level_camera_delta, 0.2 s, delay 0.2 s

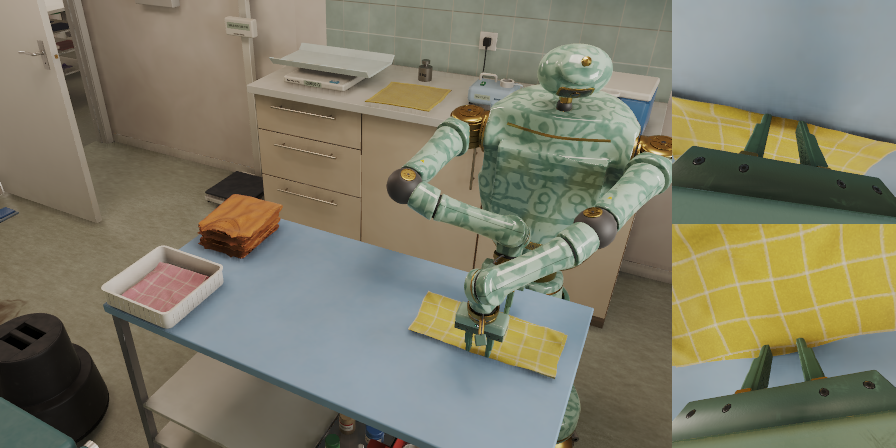R 400 984 1175, -10 98 -20, -89 0 45, 35. L 320 983 1029, 6 99 14, -89 -1 46, 35. Base. Camera 1001, -1 52 85, 100 2 0

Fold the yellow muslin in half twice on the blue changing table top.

R500505499 L501506501500500500500 B500500500
